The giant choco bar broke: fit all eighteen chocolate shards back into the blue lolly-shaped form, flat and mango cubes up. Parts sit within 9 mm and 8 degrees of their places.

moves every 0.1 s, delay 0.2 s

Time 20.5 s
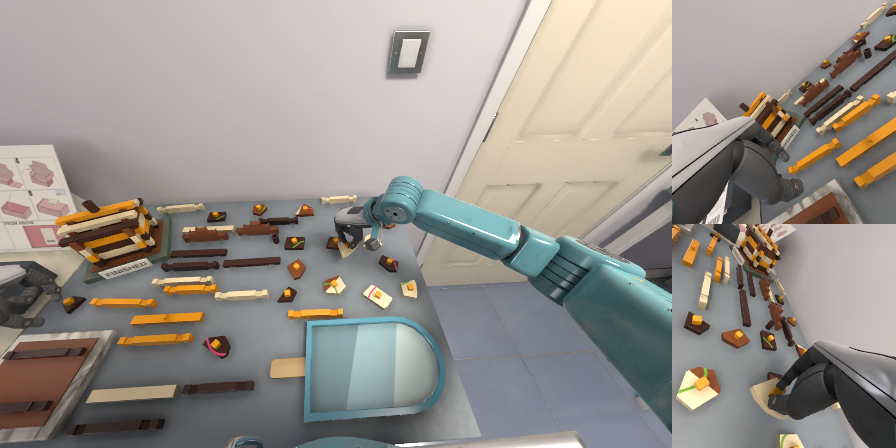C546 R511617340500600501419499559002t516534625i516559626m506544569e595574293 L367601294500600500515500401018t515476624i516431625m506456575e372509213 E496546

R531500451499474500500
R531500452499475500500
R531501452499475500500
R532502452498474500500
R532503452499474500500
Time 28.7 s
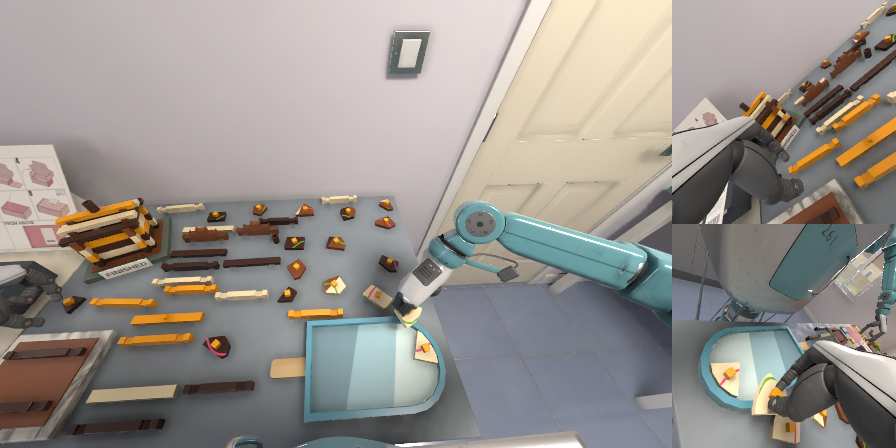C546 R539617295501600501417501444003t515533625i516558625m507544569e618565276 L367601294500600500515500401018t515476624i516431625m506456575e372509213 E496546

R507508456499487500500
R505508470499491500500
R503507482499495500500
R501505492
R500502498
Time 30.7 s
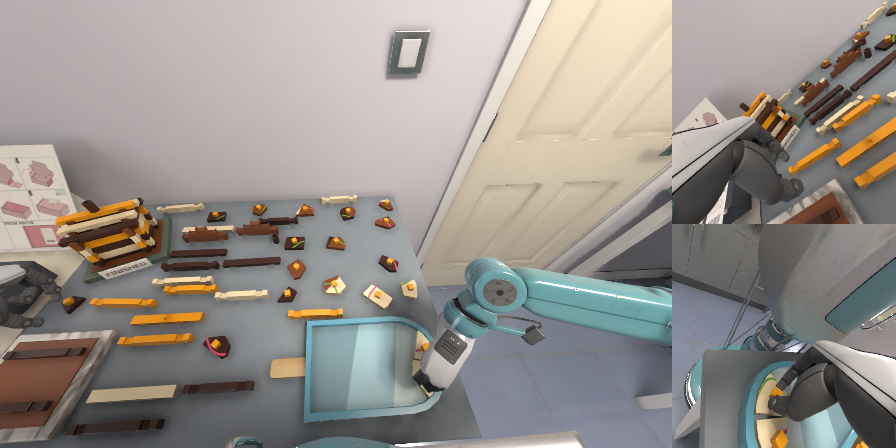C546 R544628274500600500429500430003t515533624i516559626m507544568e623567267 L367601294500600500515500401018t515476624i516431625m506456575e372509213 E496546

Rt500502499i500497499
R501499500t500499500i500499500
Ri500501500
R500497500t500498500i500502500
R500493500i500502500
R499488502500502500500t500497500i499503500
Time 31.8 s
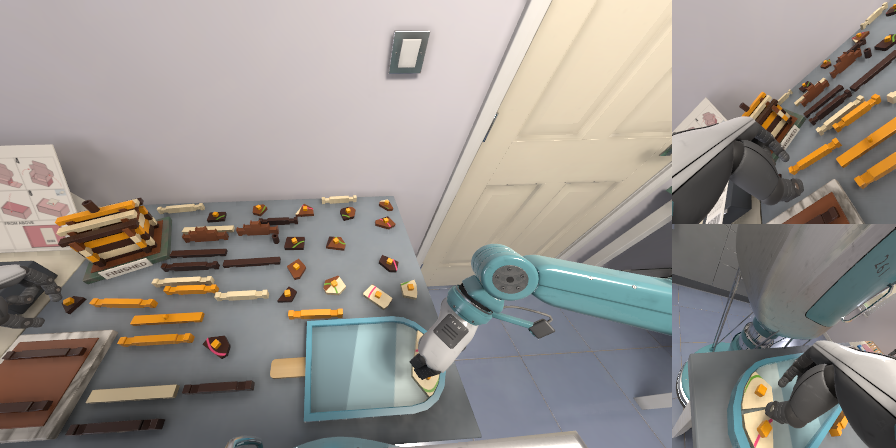C546 R541621281500600500415500447017t515524624i515569626m507543571e624564268 L367601294500600500515500401018t515476624i516431625m506456575e372509213 E496546

R485497540501533500500m500500502
R485498540501532500500
R485500539501532501500
R485502539501533501500e490507511
R485503538500532500500e487509513
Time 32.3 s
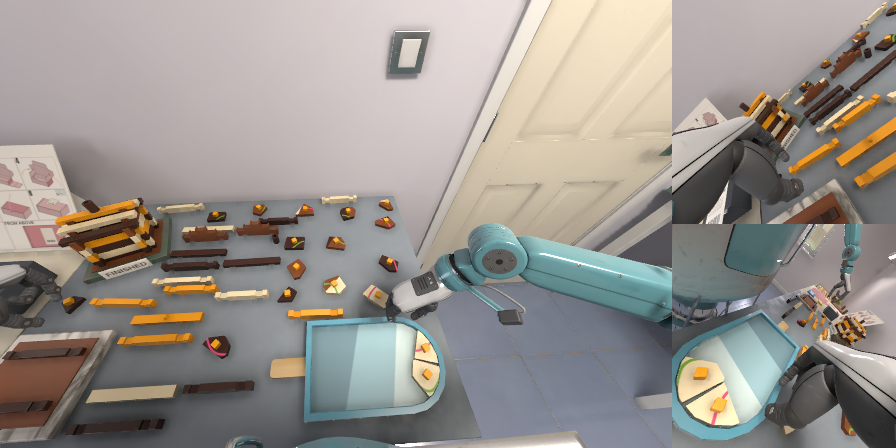C546 R533619302500600500400500503018t515523624i515570626m507543574e621566271 L367601294500600500515500401018t515476624i516431625m506456575e372509213 E496546

R486504534500528500500
R489507528501524500500
R493508519501516500500
R496507510501509500500
R499505504
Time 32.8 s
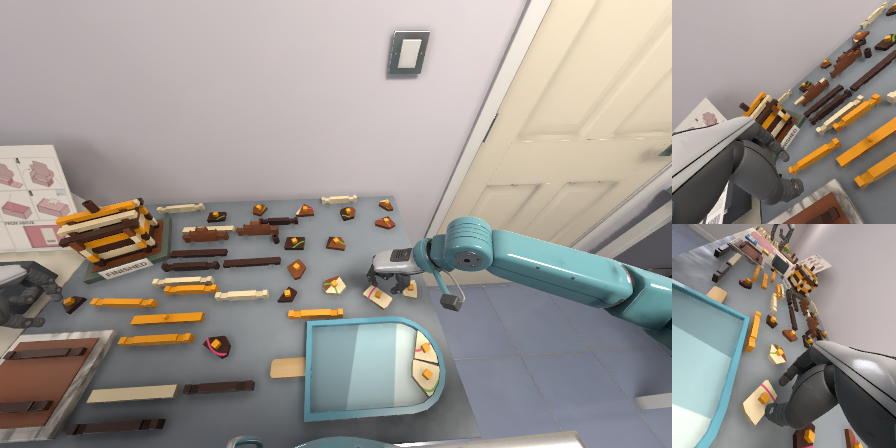C546 R527622318500600500412500547018t515523624i515570626m507543574e614572277 L367601294500600500515500401018t515476624i516431625m506456575e372509213 E496546

hold
R500500500500500500500
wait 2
R499509496500502500500t500505500i500493499
R498517494500503500500
R498520495500503500500t500505500i500493500
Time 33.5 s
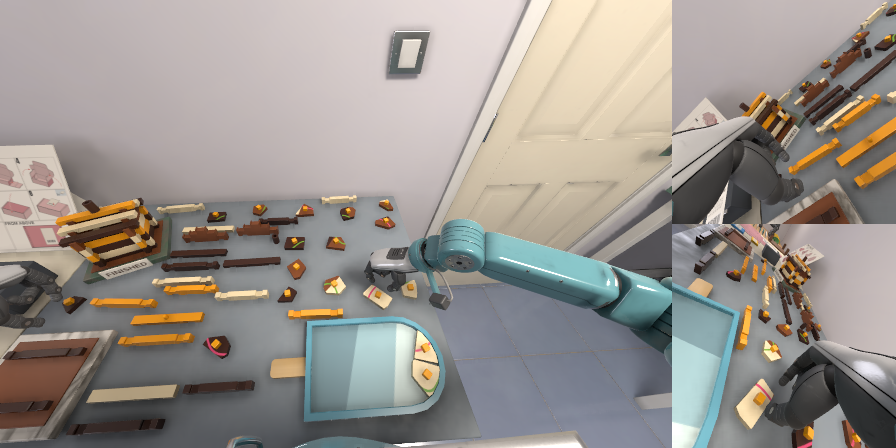C546 R527623319500600500414500550018t515524624i515570626m507543574e613574276 L367601294500600500515500401018t515476624i516431625m506456575e372509213 E496546

R499517497t500505500i500495500
R499511499t500504500i500495500
R500506500t500504500i501494500
Rt500505500i501495500
Rt500502500i500499500
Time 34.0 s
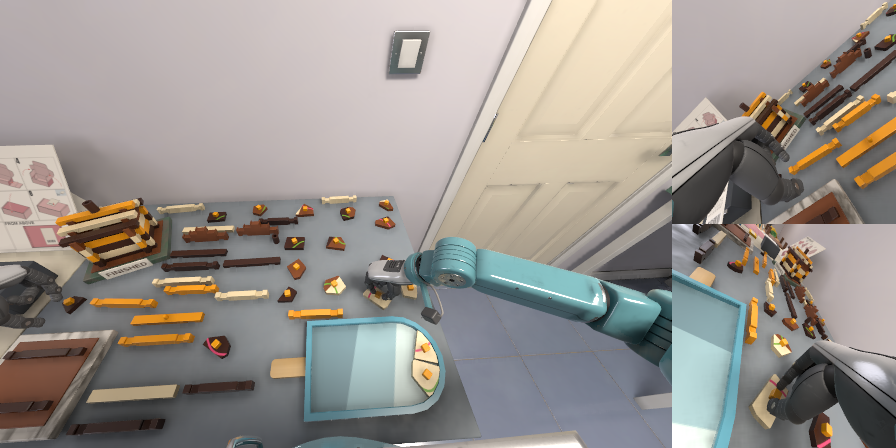C546 R526631317500600500415500553005t515531624i516560626m507543574e612578275 L367601294500600500515500401018t515476624i516431625m506456575e372509213 E496546

Rt501503499i501496498m500500499
Ri501495498m500500497
R500497500t501505499i501493499
R500493500i500495499m500500497
R500488500t500506499m500500497
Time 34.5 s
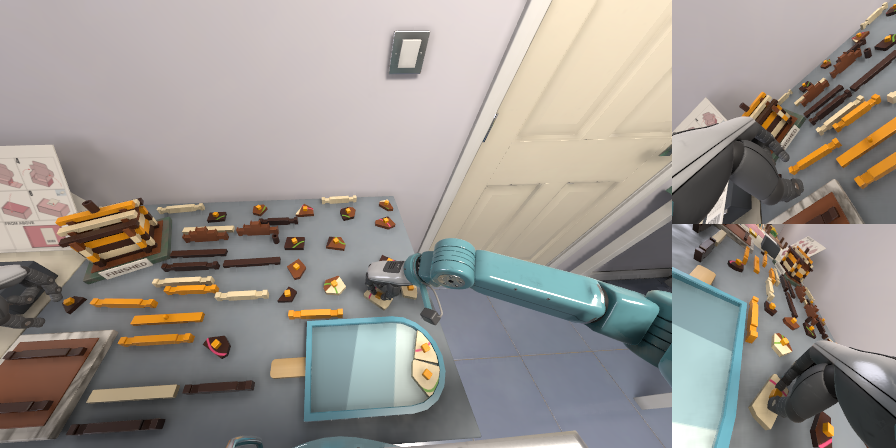C546 R526631317500600500415500553003t515532624i516558626m507543572e612577275 L367601294500600500515500401018t515476624i516431625m506456575e372509213 E496546

R500484500
R500480499500497500500
R502479496500492500500
R505482490500480500500
R507486483500469500500
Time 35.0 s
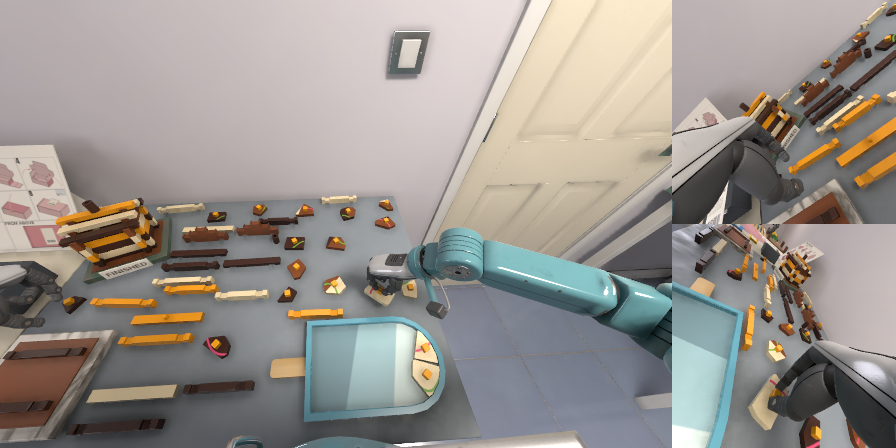C546 R526623316500600500413500549003t515533625i516558626m507543569e614574276 L367601294500600500515500401018t515476624i516431625m506456575e372509213 E496546

R508491480499462500500
R508494479499459500500
R509496479500458500500
R509497478500457500500
R509499477499457500500
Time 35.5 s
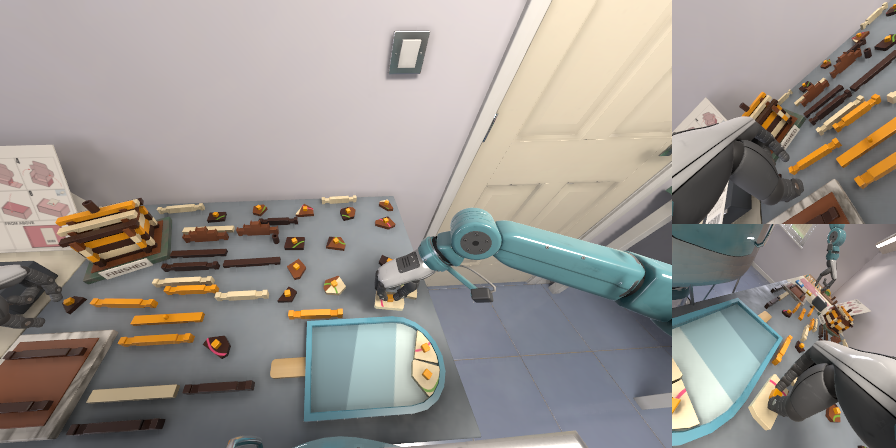C546 R530618306500600501401500485003t515533625i516558626m507543569e616567278 L367601294500600500515500401018t515476624i516431625m506456575e372509213 E496546

R508500478499458499500
R508502478499458499500
R508503479500459500500e485501515
R508505481500463500500
R507506485500470499500
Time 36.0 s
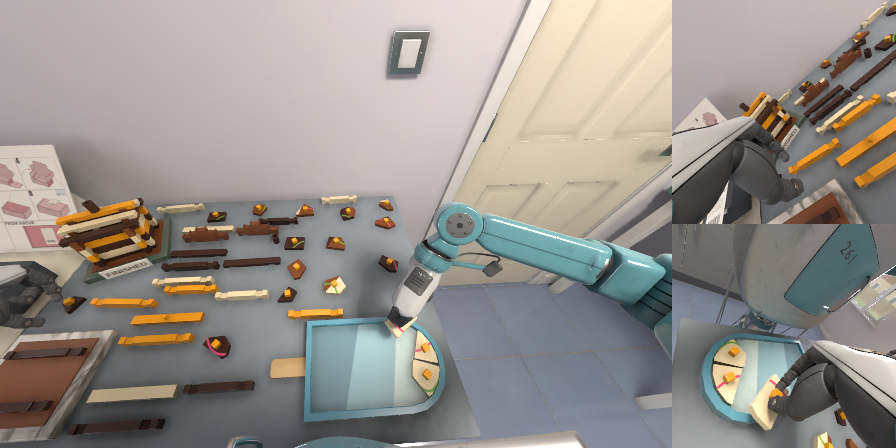C546 R535618294500600500439500420003t515533625i516558626m507543569e610569284 L367601294500600500515500401018t515476624i516431625m506456575e372509213 E496546

R504507490499480499500
R502506494499488500500
R501504497
hold
R500500500500500499500
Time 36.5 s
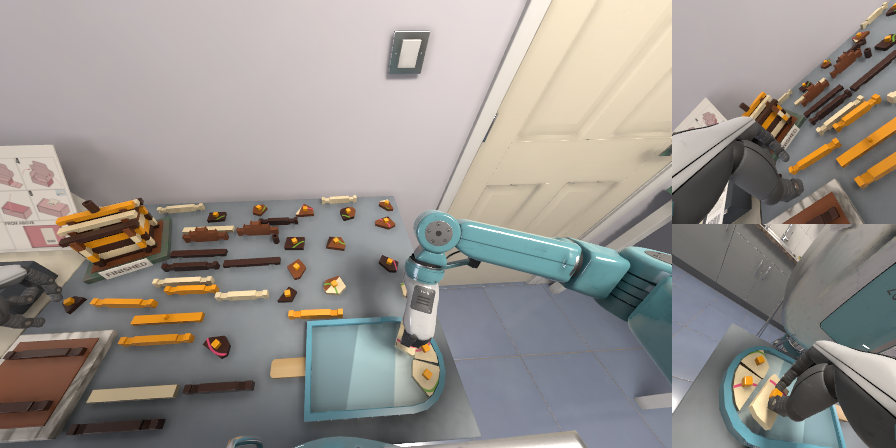C546 R537621289500600500469500405003t515533625i516558626m507543569e605570287 L367601294500600500515500401018t515476624i516431625m506456575e372509213 E496546

R500500500
hold
R500502500
R500506500501501500500
R500508500
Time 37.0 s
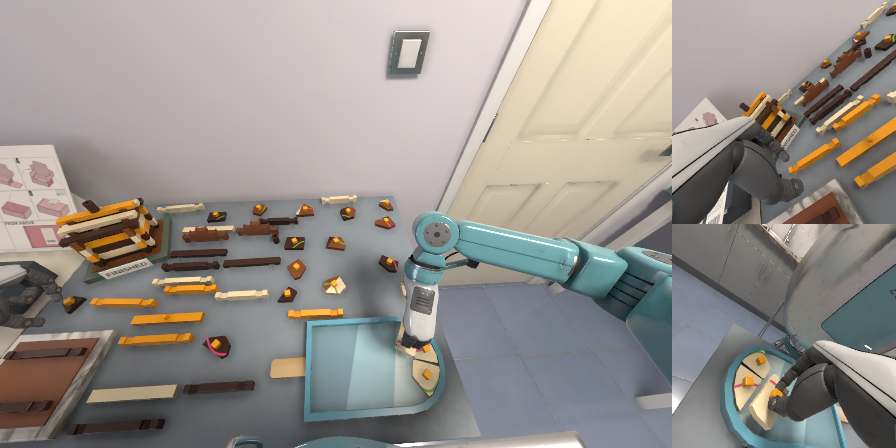C546 R537621290500600500469500405003t515533625i516558626m507543569e605570287 L367601294500600500515500401018t515476624i516431625m506456575e372509213 E496546

R500509500
R500509501
R500508500
R500507501
R502506502
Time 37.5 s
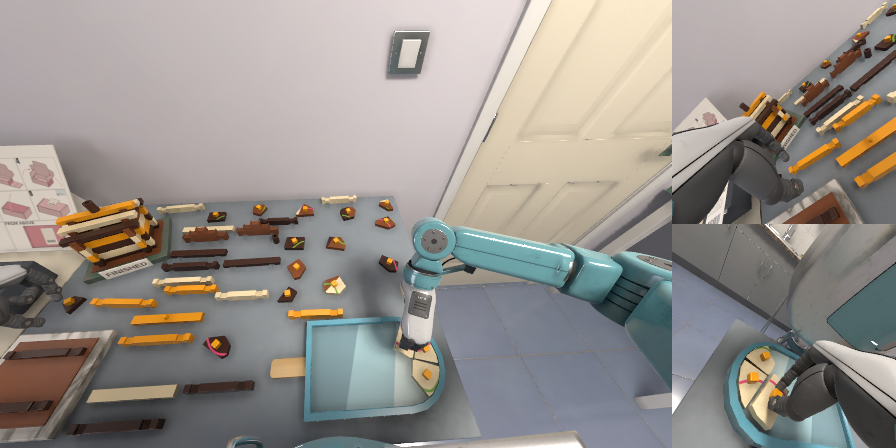C546 R537626290500600500469501405003t515533625i516558626m507543569e605572286 L367601294500600500515500401018t515476624i516431625m506456575e372509213 E496546

R503505502
R503503502
R502502502
hold
hold
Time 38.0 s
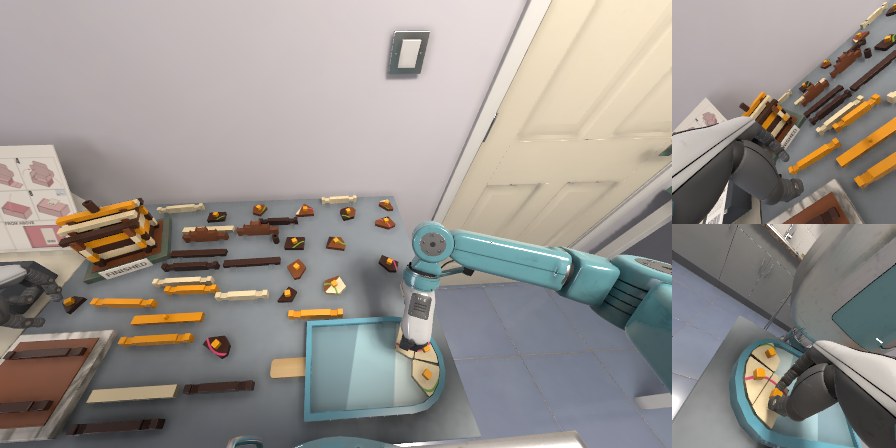C546 R538628291500600500469501405002t515534625i516558626m507543569e605573286 L367601294500600500515500401018t515476624i516431625m506456575e372509213 E496546

Rt501503499i501495499m500500499 L505500502500501500500
R500500501t500501500i500498500 L512500506500503500500
R500499501t500499500i500501500m500500501 L524500511500507500500
R500497500t500498500m500500501 L535500516500510500500
R500492500t500498500i500501499 L546500519500513500500
R501485501t500497500i500502500 L553501521501515500500
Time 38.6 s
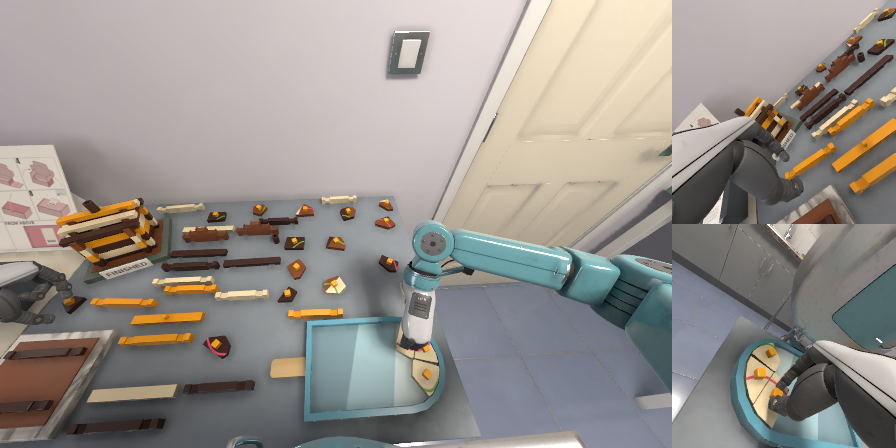C546 R538628291501600501469501405004t515533625i515560627m507543569e605573286 L374601297500600500508500400018t515476624i516431625m506456575e370513215 E496546

R501472503500502501500t500495500i499507500 L556501521501515500500
R502460505500506501500t500491500i499510500m500500502 L556501521500515500500
R504452511500512500500t501494500 L557502519500516500500
R507450517499519500500m499500502e514474499 L557503518500516500500
R509452523499524500500m499500502 L557502518500516500500e505579535
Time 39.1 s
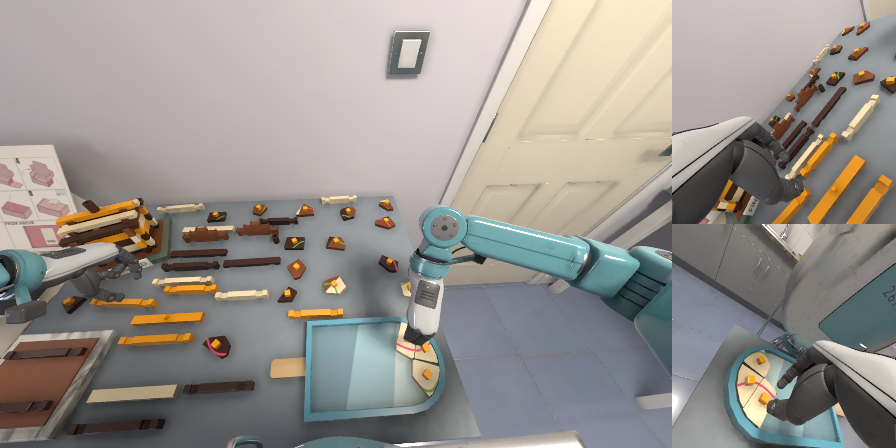C546 R539614292500600501463501407015t514525625i515568626m507543571e609566287 L402602308500600500482500402018t515476624i516431625m506456575e364535225 E496546

R511457527499528500500m500500502 L557502517500516500500e516572542
R512463530499531500500m500500502 L559502515500516500500
R513467531500534500500 L559503514500515500500
R513471532500535500500 L559503513500515500500
R513473533500535500500 L559504512500516499500
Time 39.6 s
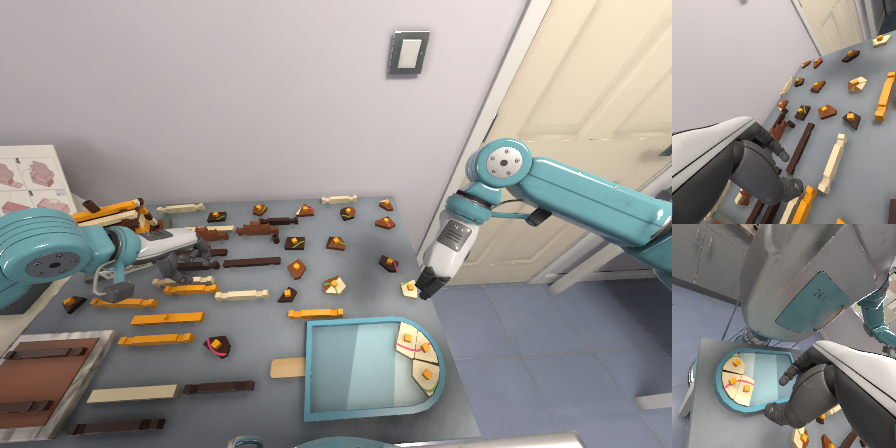C546 R544591306500600500424500435018t515524625i515571626m506543574e617554282 L433603317500600500454500411018t515476624i516431625m506456575e373570247 E496546

R514476534500535500500 L559504511500516499500
R514478534500536500500 L559504509500516500500
R514480535501537500500 L560504508501516500500
R514482534501537500500 L560505507501516499500
R512485531501533500500e504490496 L559505506500515499500
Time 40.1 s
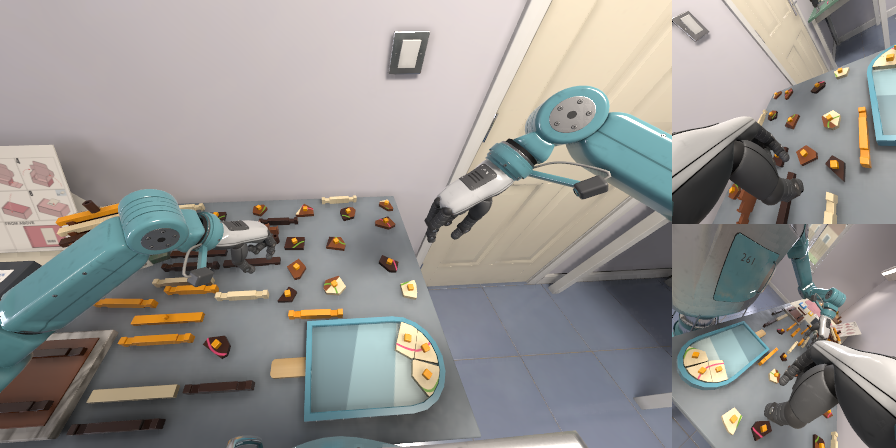C546 R551578323500600499400500496018t515524625i515571626m506543574e621548278 L464605323499600500431499428018t515476624i516431625m506456575e393582269 E496546

R511488527500529501500e503491497 L559505505500515500500
R508493519500521501500 L559506504500516500500
R505496511501513500500 L559506503500516499500
R502498505 L559507502500515499500
L559508501501515500500
